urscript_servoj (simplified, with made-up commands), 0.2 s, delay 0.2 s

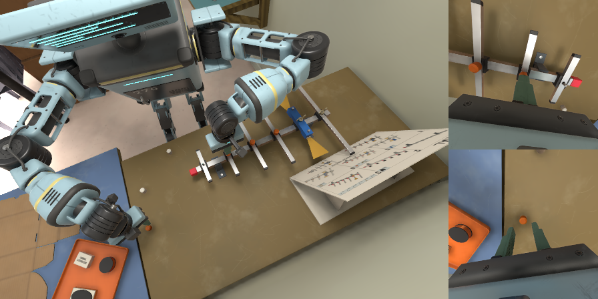R joints 125 22 -102 73 -83 82 18, 610 -137 66, 0 0 -100, -53 85 0, 36. L joints 136 51 -101 124 -82 85 83, 425 211 122, 1 0 -100, 20 -98 0, 0. Torso joints 360. Base. Camera 723 198 779, -42 0 -91, 20 98 -9
right: servoj([2.1897, 0.3879, -1.7809, 1.2761, -1.4416, 1.4239, 0.3141])
right: rq_move(173)
left: servoj([2.3807, 0.8906, -1.7705, 2.1586, -1.4227, 1.4879, 1.4436])
left: rq_move(255)
set_torso([0.360])
set_base([0.000, 0.000, 0.0000])

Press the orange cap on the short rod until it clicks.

right: servoj([2.1882, 0.3817, -1.7804, 1.2634, -1.4400, 1.4259, 0.3076])
left: servoj([2.3463, 0.8916, -1.7900, 2.1569, -1.4608, 1.4623, 1.4412])
set_base([0.000, 0.000, 0.0002])
